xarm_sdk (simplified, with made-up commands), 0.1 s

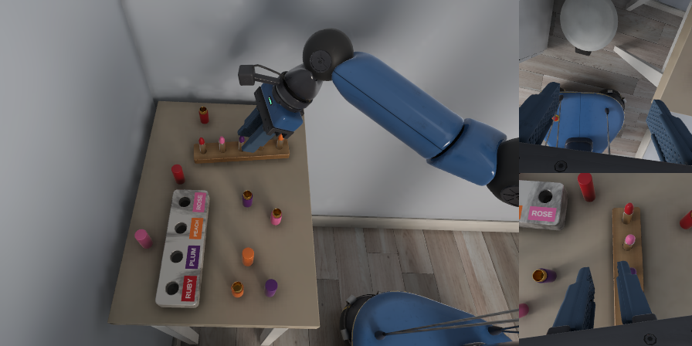R 521 -529 93, 53 -1 -85, 7 -100 5, 27. L 519 -64 130, 7 -8 -99, -10 -99 7, 94. Camera 593 -148 612, -13 -50 -86, -98 18 5
right.set_servo_cartesian([521.0, -529.5, 92.6, 176.6, -31.5, 5.6])
right.set_gripper_position(244)
left.set_servo_cartesian([518.6, -64.2, 130.2, 175.7, -4.4, -5.5])
left.set_gripper_position(850)

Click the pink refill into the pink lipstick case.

right.set_servo_cartesian([547.5, -552.4, 92.6, 178.4, -36.8, -1.4])
left.set_servo_cartesian([518.7, -64.3, 130.1, 175.7, -4.4, -5.5])
